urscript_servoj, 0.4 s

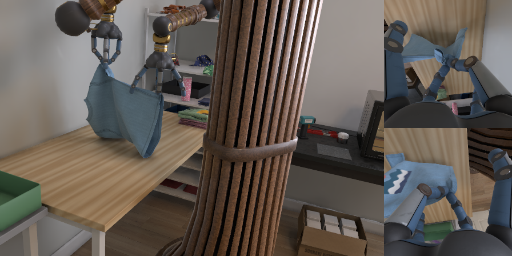R joints -4 68 -112 111 61 -79 -34, 311 189 1093, 0 0 -100, -91 40 0, 0, tips 0 -12 177, 115 0 177, 0 6 174, -116 0 177. L joints 79 53 -94 123 55 -106 -71, 522 354 1192, 0 1 -100, 36 93 1, 0, tips 0 11 177, 116 0 177, 0 -7 174, -128 0 172. Torso joints 678. Base. Camera -981 888 1427, 78 -54 -32, -54 -83 9
servoj([-0.0682, 1.1906, -1.9507, 1.9321, 1.0678, -1.3783, -0.6017]) # right
rq_move(255) # right
set_thumb([0.000, -0.012, 0.177]) # right
set_index([0.115, 0.000, 0.177]) # right
set_middle([0.000, 0.006, 0.174]) # right
set_ring([-0.116, 0.000, 0.177]) # right
servoj([1.3836, 0.9258, -1.6465, 2.1483, 0.9656, -1.8538, -1.2376]) # left
rq_move(255) # left
set_thumb([0.000, 0.011, 0.177]) # left
set_index([0.116, 0.000, 0.177]) # left
set_middle([0.000, -0.007, 0.174]) # left
set_ring([-0.128, 0.000, 0.172]) # left
set_torso([0.678])
set_base([0.000, 0.000, 0.0000])

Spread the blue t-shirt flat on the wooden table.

servoj([-0.1091, 1.2373, -1.8667, 1.9795, 1.1430, -1.4482, -0.5605]) # right
set_thumb([0.000, 0.008, 0.164]) # right
set_middle([0.000, -0.018, 0.157]) # right
set_ring([-0.115, 0.000, 0.177]) # right
servoj([1.3780, 1.1424, -1.6458, 2.2069, 1.1752, -1.7638, -1.1324]) # left
set_thumb([0.000, -0.008, 0.164]) # left
set_middle([0.000, 0.017, 0.157]) # left
set_ring([-0.129, 0.000, 0.171]) # left
set_base([0.000, 0.000, 0.0002])
